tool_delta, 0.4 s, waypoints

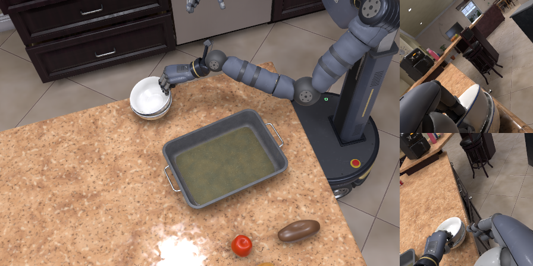R -56 1246 1261, -4 53 -84, -95 23 19, 96, tips 15 -12 123, 21 106 124, 4 106 125, -13 107 122, -28 104 102. L -201 1462 1101, -41 91 -7, 91 41 -2, 0, tips 13 -41 123, 16 -57 125, 3 -52 125, -12 -49 121, -29 -52 109. Camera 1551, -5 85 52, 100 6 0

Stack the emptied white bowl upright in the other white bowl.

R500499500 L501504508501500500500t498477489i503521490m501504498r500501499l500502499
